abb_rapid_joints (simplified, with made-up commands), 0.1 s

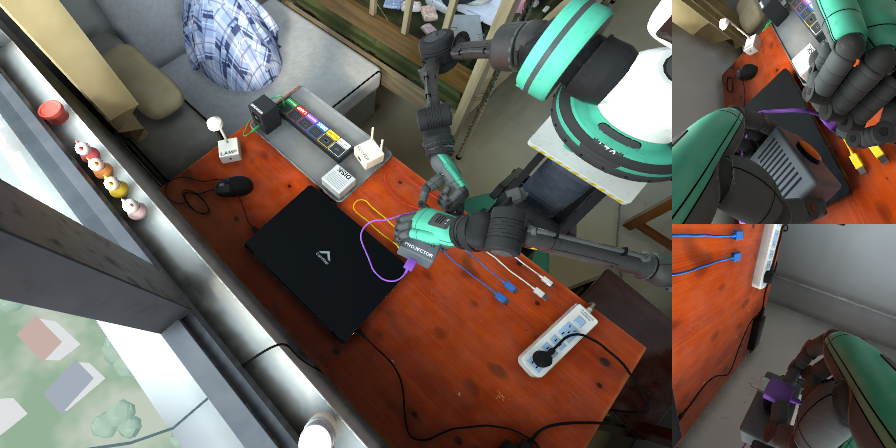R joints 4 61 4 134 88 -42 -98, 484 -172 195, 89 19 -42, -23 97 -5, 7, tips 19 31 107, 18 62 108, 7 45 62, -10 43 55, -22 42 51. L joints 108 6 -94 68 111 -56 -31, 541 -154 198, 11 3 -99, -5 100 2, 67, tips 30 -8 124, 19 -92 125, 3 -88 126, -14 -85 122, -28 -82 109. Torso joints 212. Base. Camera 843 -87 878, -27 -31 -91, -70 71 -3
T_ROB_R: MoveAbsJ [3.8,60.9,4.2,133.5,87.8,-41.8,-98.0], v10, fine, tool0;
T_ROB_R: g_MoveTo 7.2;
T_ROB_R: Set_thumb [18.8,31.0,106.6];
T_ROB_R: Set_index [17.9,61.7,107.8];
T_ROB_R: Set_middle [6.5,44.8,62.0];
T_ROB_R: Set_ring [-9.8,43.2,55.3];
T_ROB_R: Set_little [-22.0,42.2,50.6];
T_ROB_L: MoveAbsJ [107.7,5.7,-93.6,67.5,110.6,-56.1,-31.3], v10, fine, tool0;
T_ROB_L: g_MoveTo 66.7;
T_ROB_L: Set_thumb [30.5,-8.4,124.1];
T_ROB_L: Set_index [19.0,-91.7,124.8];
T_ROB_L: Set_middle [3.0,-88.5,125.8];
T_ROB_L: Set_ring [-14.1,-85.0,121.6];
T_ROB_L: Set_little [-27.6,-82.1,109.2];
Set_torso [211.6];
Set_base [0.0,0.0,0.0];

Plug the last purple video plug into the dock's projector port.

T_ROB_R: MoveAbsJ [3.6,60.8,4.5,133.5,87.9,-41.9,-98.2], v20, fine, tool0;
T_ROB_R: g_MoveTo 0.0;
T_ROB_R: Set_thumb [18.9,38.2,103.4];
T_ROB_R: Set_index [19.3,52.7,103.0];
T_ROB_R: Set_middle [6.5,44.8,61.9];
T_ROB_R: Set_ring [-9.9,43.4,55.0];
T_ROB_R: Set_little [-21.6,42.2,50.7];
T_ROB_L: MoveAbsJ [107.8,5.6,-93.6,67.6,110.6,-56.1,-31.2], v20, fine, tool0;
T_ROB_L: g_MoveTo 51.6;
T_ROB_L: Set_thumb [23.8,-70.8,99.0];
T_ROB_L: Set_index [19.9,-48.3,116.8];
T_ROB_L: Set_middle [4.5,-64.1,120.7];
T_ROB_L: Set_ring [-12.2,-76.1,120.6];
T_ROB_L: Set_little [-27.3,-80.1,109.4];
Set_base [0.1,-1.3,0.0];
